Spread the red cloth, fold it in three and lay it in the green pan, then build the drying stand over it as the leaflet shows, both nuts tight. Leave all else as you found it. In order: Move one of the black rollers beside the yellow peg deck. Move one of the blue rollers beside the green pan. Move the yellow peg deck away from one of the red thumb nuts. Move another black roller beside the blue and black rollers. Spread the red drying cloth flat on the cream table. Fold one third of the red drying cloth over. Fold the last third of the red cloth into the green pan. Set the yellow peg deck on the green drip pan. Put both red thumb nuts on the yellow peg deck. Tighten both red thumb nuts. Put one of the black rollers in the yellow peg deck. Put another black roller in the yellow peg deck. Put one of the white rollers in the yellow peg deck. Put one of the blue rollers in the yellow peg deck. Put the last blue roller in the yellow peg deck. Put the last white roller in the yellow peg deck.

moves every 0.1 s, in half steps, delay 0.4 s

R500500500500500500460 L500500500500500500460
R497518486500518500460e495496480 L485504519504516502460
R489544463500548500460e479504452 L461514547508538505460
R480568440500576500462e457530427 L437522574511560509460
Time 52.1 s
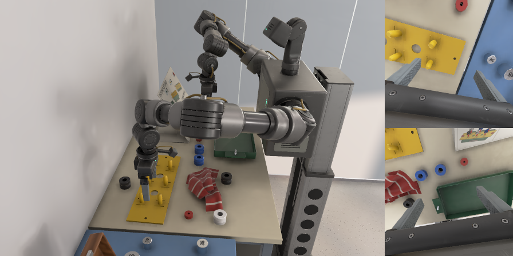C529 R517655565500600500508500600110e519572626 L464679456500600500492500400110e506589416

R475586424500596500500e442558412 L421530591515576513470
R474598416500606500500e441574404 L413532602517586517500
R474600414498608502500e451582404 L413530604515586521500
R479590422498600502500 L419524597512578523500
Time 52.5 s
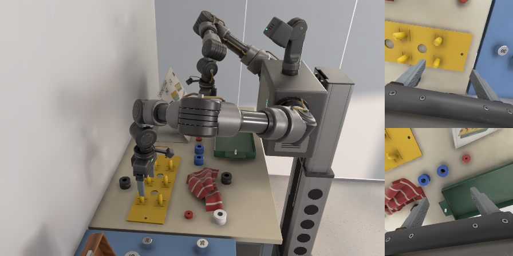C529 R515665556500600500546499589065e514574617 L455682467497600507461505408070e502590422

R484574437500584502500 L434520580510566523500e474540558
R489546459500554502500 L458514551507542517500
R495522480498526502500 L480506523503518508500
hold
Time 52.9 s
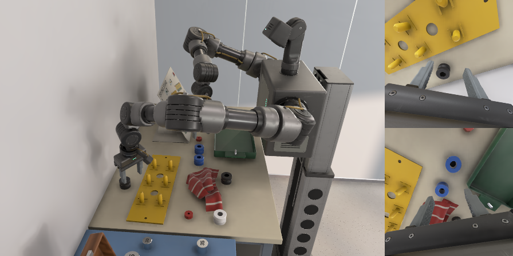C529 R510685540501600500594499535063e504590597 L437688487491598520416504445062e494596439

hold
hold
hold
R498532500 L495532508
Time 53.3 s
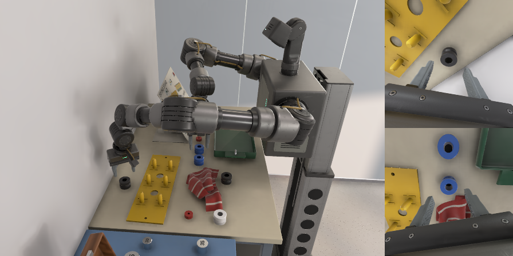C529 R509689536500600500598500517063e502596592 L433689491489597523410500457062e492600444

R500562500 L493560516
R500572502 L491572517
R498564502 L489562515
R500558500 L495556514
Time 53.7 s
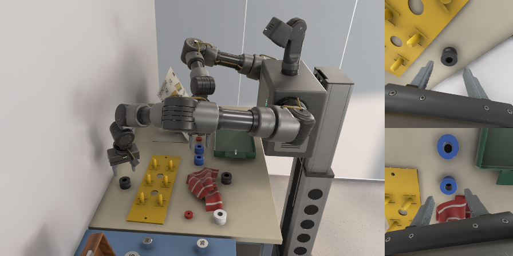C529 R509691536500600500598501518063e502598592 L433691492489597524410500457062e492602444

R502550498 L497548512
R502530500 L497528508
hold
R500500502500500500500
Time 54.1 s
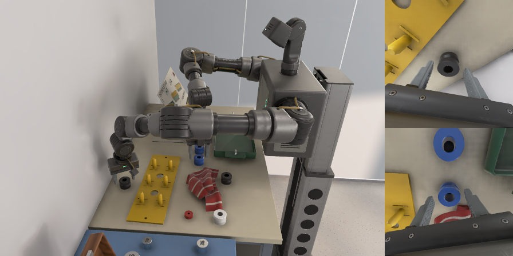C529 R509706536500600500598500518063e500609590 L432705495489597523410500457062e489612450

R500498500500500500460 L502498500500500500460
R500500500500500500460 L500498498500500500460
R500500500500500500460 L500500498500500500460
R500500500500500500460
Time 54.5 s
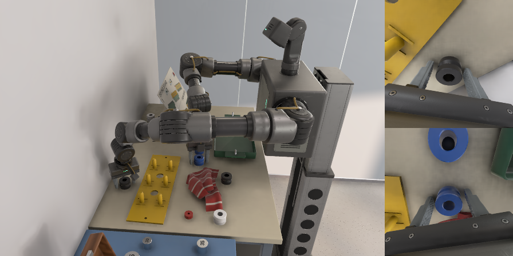C529 R509709536500600500598500518063e499612589 L431709496489597523410500457062e489615451

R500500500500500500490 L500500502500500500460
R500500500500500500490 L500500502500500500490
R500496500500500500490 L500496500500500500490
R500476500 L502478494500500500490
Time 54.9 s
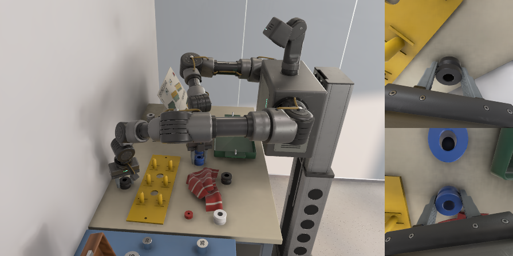C529 R509709536500600500598500518045e499612589 L431709496489597523410500457046e489615451

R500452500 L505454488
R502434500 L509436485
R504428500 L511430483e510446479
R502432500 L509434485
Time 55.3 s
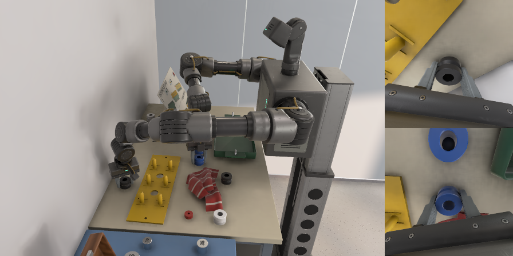C529 R509708536500600500598500518045e499611590 L431707496489597523410500457045e489614450

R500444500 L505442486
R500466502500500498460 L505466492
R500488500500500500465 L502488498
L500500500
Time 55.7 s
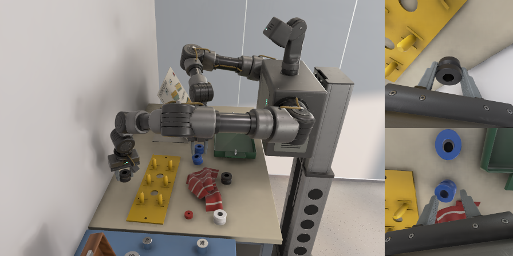C529 R509694536500600499598501518042e501600592 L433694493489597523410500457045e491603445

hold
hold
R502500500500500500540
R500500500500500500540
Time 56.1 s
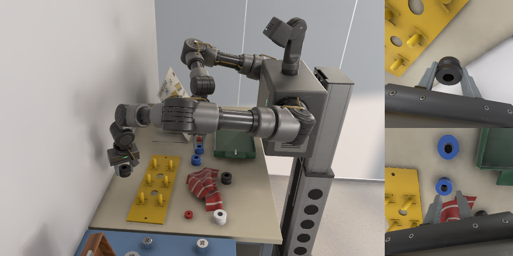C529 R509689536500600500598500518015e502597592 L433689492489597523410500457045e492601444

R500500500500500500540
R500500500500500500540
R502500500500500500532
hold
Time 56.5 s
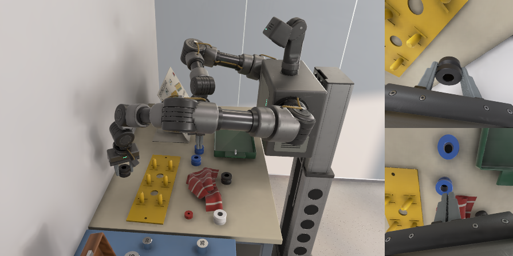C529 R509689536500600500598500518016e502597592 L433689492489597523410500457045e492601444

hold
L500498500
hold
hold
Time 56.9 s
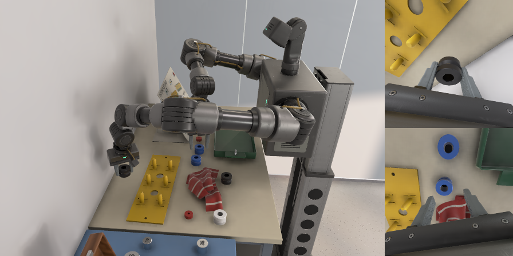C529 R509689536500600500598500518063e502597592 L433689492489597523410500457045e492601444

hold
hold
R488500499
R476500498
R482500499
R492500499
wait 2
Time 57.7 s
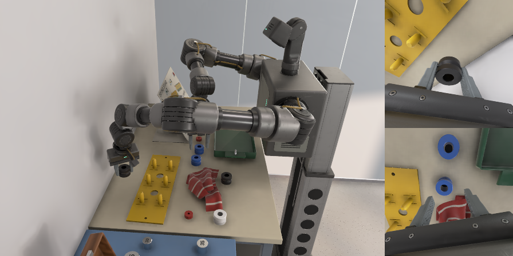C529 R507689536500600500598500518063e502597592 L433689492489597523410500457045e492601444

R502532500
R502562500
R500570500
R500562502
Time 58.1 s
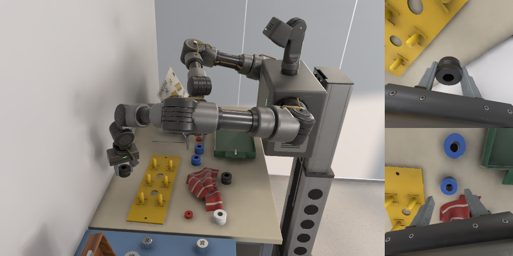C529 R505689536500600500598500518063e502597592 L433689492489597523410500457045e492601444

R502558500
R502550500500500500500
R500530500
R500510500
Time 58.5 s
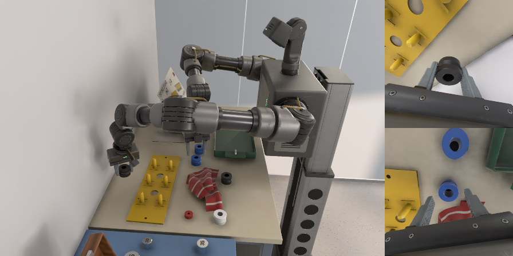C529 R505701536500600500598500518063e500607591 L433689492489597523410500457045e492601444

hold
R502500500500500500460
R500500500500500500460
R500500500500500500460
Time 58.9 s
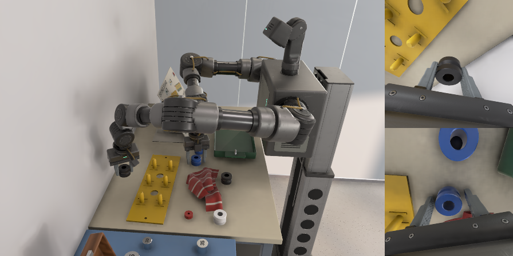C529 R506709536500600500598500518063e499613590 L433689492489597523410500457045e492601444

hold
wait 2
R500498500500500500460
R500498500500500500490
R500496500500500500490
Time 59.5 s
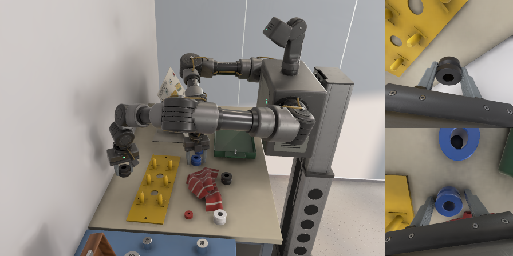C529 R506710536500600500598500518060e499613590 L433689492489597523410500457045e492601444

R500476500500500500490
R500452500
R502434500
R502430500
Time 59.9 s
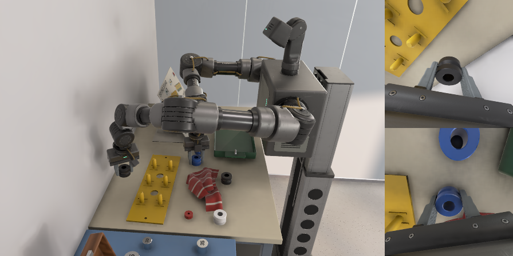C529 R506709536500600500598500518044e499613590 L433689492489597523410500457045e492601444

R502432500
R500442500
R500466500
hold
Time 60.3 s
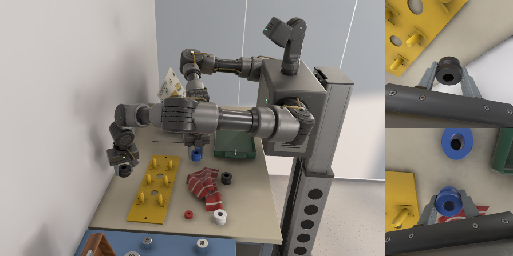C529 R506697536500600500598500518044e500604591 L433689492489597523410500457045e492601444

hold
hold
R506502534e502494532 L518492529
R511502569e506490563 L538484563
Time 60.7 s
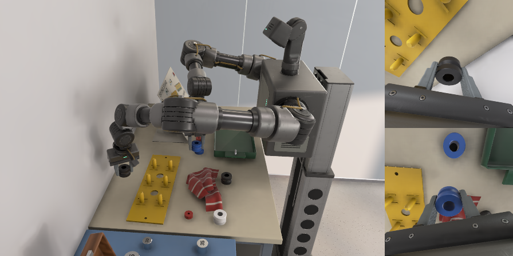C529 R506689536500600500598500518044e501598592 L433689492489597523410500457045e492601444

R517502603 L553478596
R520504622 L562476613
R519506628 L566480617
R519506626 L566488613e498484562
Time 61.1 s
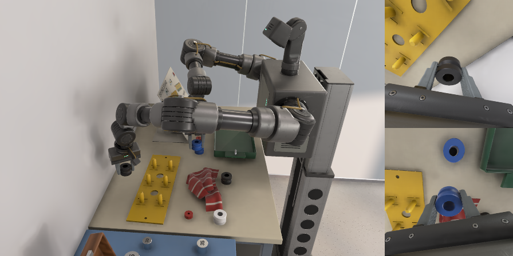C529 R506690542500600500598500518044e502597598 L437688497489596524410500457045e492599445

R519506624 L566500611
R519506626 L566510613
R519506628e568508619 L568522617
R519506624e576506614 L562528613
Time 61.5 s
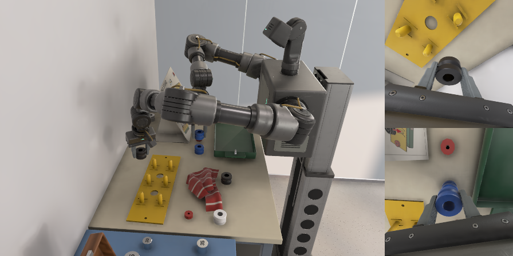C529 R510691568500600499598500518044e507598624 L450684521489597523410500457045e491596456

R517508607e575512600 L557534598
R514516583e561520572 L547534579
R509530547 L529538548
R503542518 L513546521
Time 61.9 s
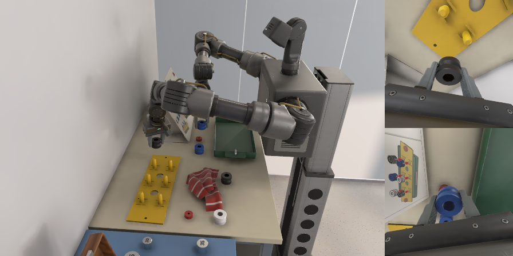C529 R514692595500600499598500518044e521600650 L463688545489597523410500457045e491599474

R500546502 L502550502
R498548498 L498552498
R500548498 L500550498
R502546500500500502513 L502548500500500500512e499528508
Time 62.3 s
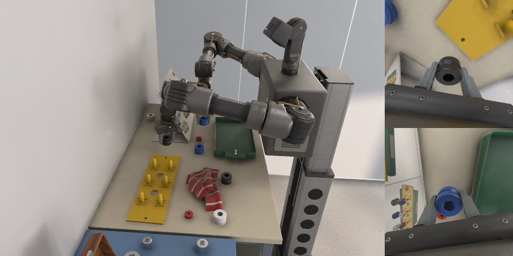C529 R516700607500600500598500518044e529605660 L470698557489597523410500457045e492606485

R500528500 L502530500
hold
L500502498
R500494500 L500494498
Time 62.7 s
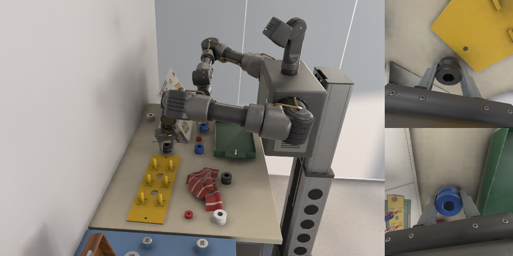C529 R516709606500600500598500518044e527613660 L470708557489597523410500457045e491613486

R500468500 L500466500
R500438496500498500505 L498438494498502500540
R504420472500488500500e491434479 L497430464494510502540
R506416444500474500500e475426458 L495436427490520501535
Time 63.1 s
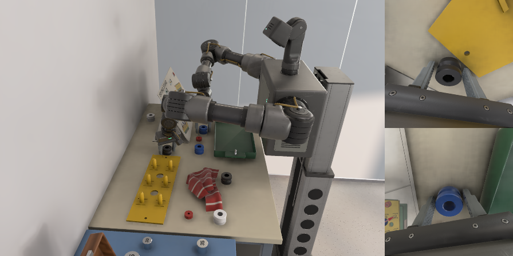C529 R516709606500600500598500518057e527614660 L470708557489597523410500457057e491614487

R504420416502460500500e455412421 L489450393486528499500
R503426400502450498500e451408402 L485462371484532499500
R504438408500454498500e462426411 L485468365482534497500
R507454428500464498500 L487470365482536497500
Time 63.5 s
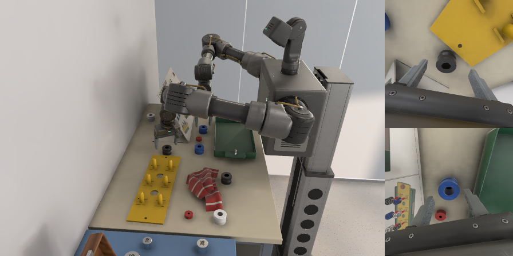C529 R517693599499600499595501530062e525602656 L470694547490598519406498466097e491603481

R505474462498480500500 L489468369482536497500e515450429
L489470373482534495500
L488472391484530495500
L490480415488524495500
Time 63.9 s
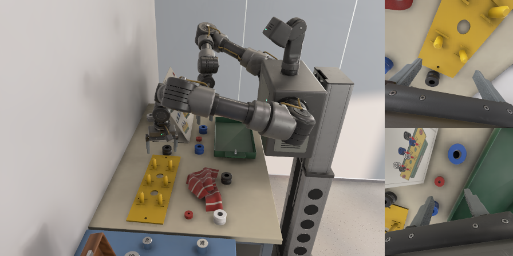C529 R518681583500600501583500555062e517586638 L467688522495599511401496488106e492592463

L495488450
L499496482498504498500
hold
hold
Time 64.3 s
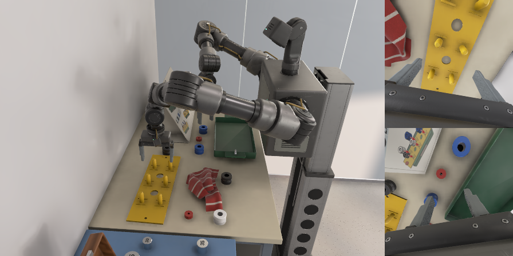C529 R518680582500600500582500558062e517586637 L465683500499600501401499510106e495585452

hold
hold
L500528498
L500556500
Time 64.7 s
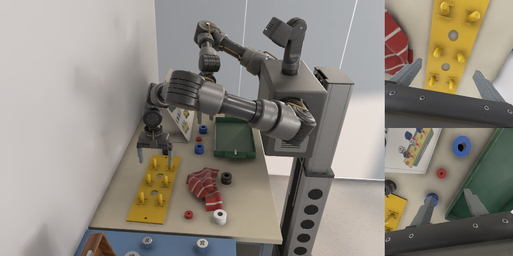C529 R518680582500600500582500558062e517586637 L465682497500600500401500512106e496584450

R500500500 L500572500
L498572500e482558501
L500564498e484558501
L500554498
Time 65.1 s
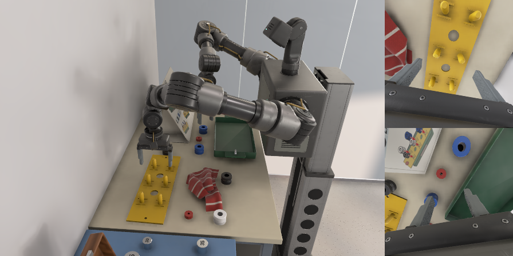C529 R518680581500600500582500558062e517586637 L465689497500600500401500512106e494588451

L500546500
L500542500
L500526500
L500510500
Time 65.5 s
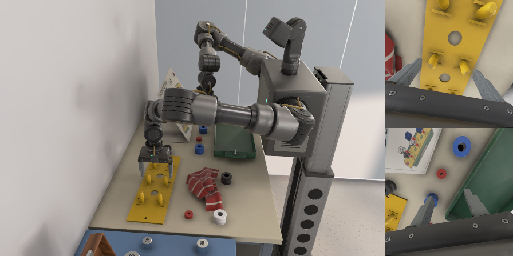C529 R518680581500600500582500558062e517586637 L464701497501600500401501512106e491599451

hold
L502498500500500500460
L500498500500500500460
L500500500500500500460
